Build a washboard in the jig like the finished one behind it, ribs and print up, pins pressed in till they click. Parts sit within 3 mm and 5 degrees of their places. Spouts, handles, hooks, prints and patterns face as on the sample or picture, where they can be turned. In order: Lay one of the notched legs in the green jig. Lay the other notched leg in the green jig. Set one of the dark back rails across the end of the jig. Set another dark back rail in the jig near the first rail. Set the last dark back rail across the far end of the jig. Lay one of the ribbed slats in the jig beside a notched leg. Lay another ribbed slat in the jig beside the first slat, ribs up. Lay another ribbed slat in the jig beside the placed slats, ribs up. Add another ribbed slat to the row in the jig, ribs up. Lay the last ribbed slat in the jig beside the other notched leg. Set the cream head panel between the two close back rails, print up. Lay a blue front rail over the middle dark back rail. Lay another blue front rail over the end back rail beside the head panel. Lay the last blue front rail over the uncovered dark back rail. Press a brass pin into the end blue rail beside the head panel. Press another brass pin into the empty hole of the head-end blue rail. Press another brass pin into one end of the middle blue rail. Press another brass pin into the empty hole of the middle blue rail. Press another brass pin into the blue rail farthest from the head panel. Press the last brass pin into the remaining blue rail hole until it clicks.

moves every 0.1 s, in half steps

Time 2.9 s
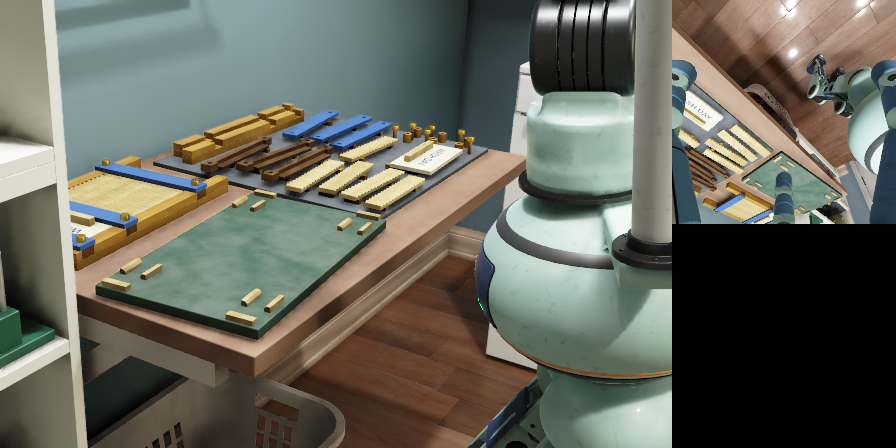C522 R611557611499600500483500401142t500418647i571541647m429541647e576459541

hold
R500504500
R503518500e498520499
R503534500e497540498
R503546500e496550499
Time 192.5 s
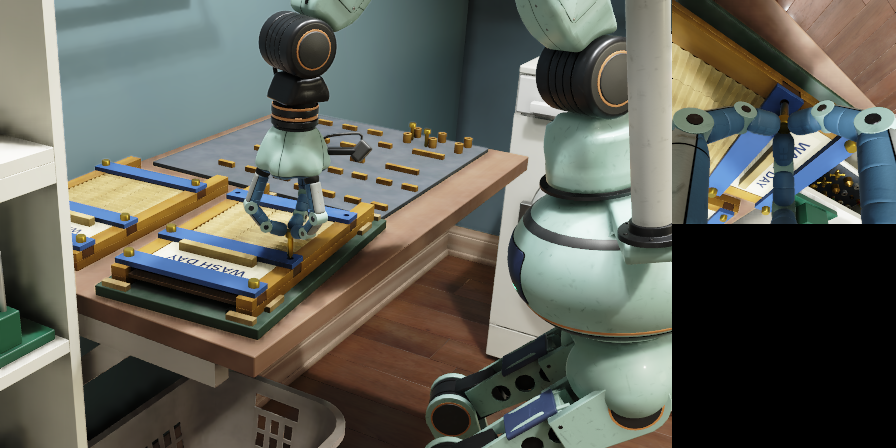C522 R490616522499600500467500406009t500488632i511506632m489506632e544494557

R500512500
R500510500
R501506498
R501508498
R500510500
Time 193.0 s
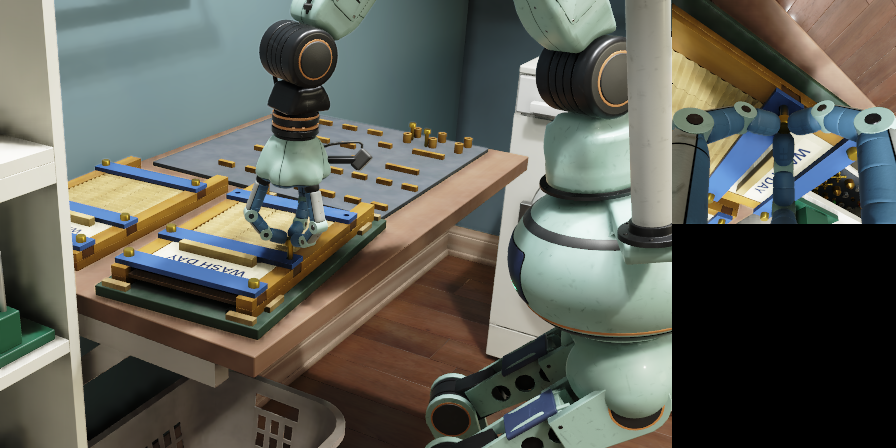C522 R490618522499600500467500406009t500488632i511506632m489506632e543496556

R500508500
hold
R500504500
hold
R500506500t500506496i492496494m509496493
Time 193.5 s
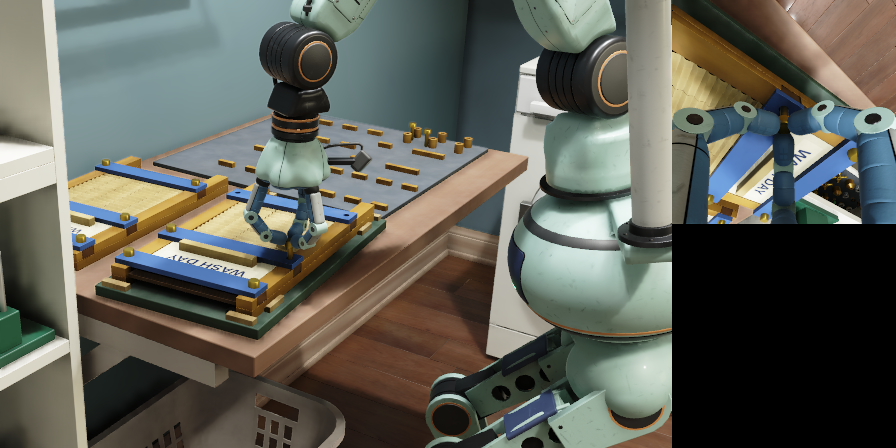C522 R490619522499600500467500406009t500488632i511506632m489506632e542496556

R500514500t500509494i487493490m514493489
R500524500t500511493i485492488m516492487
R500532500t500511493i484491488m517491486
R500532500i484490487
R502540501t500512492i482490486m517490485
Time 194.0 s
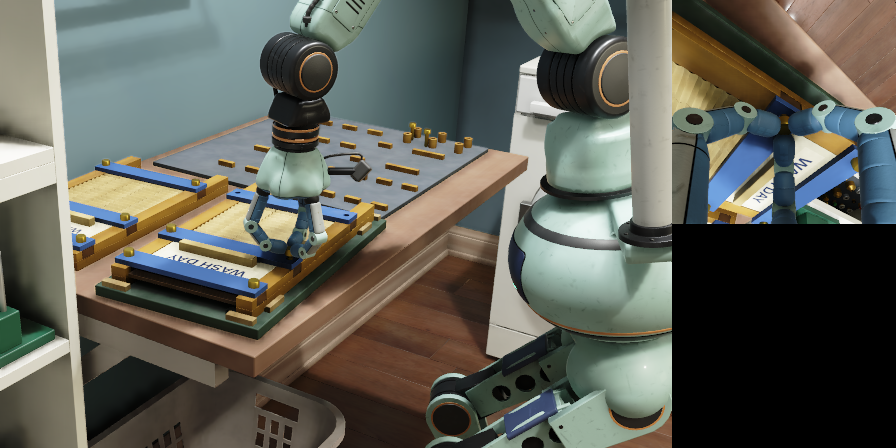C522 R490623522499600500467500406009t500488631i511506631m489506632e541497555

R499542502t500513491i481490485m518489485
R500528500
hold
R500516500
R500506500
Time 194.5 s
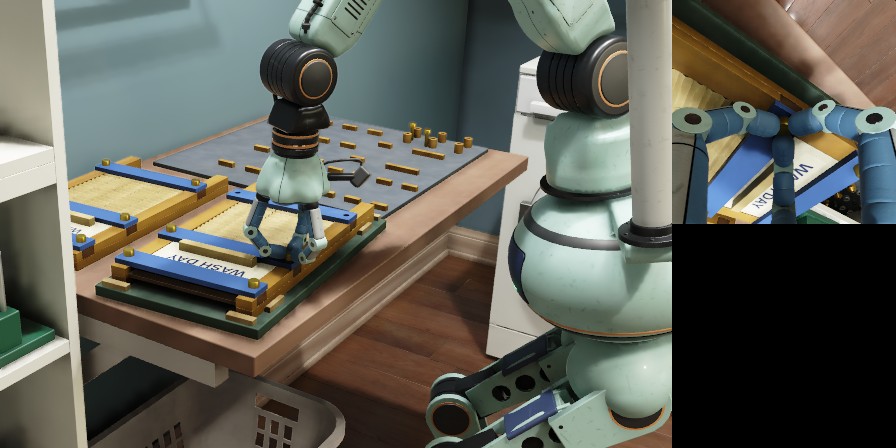C522 R490624521499600500467500406009t500488631i512506631m489506631e540498554

R500500500
R499494502
R499494502t500514490i481490484m519490484
hold
R500496500t500512491i483491486m517491486
Rt500511491i484491487m516491486
R500498500t500510492i485492488m514492488
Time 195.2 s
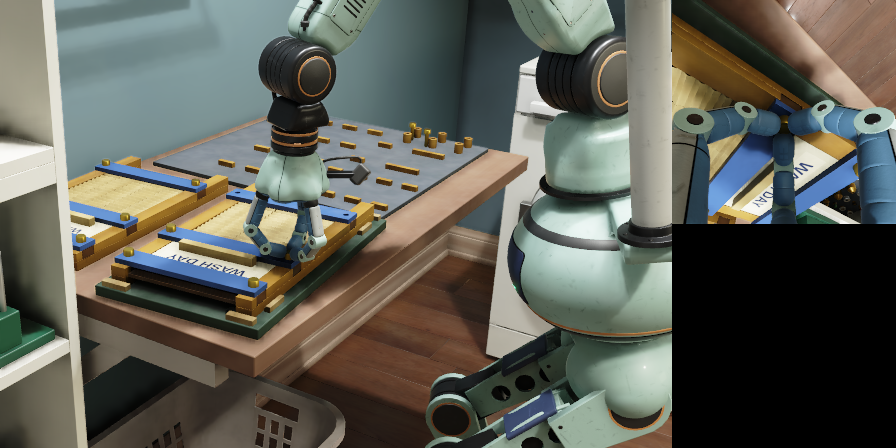C522 R490623522499600500467500406009t500488632i511506632m489506632e540498555

R500510500i486492488
R500518500t500508495i489494492m511494492
R502510501t500503499i496498498m504498498
R502500501t500499501i501500501m499500501
R502500501t500497501i503502501m497502501
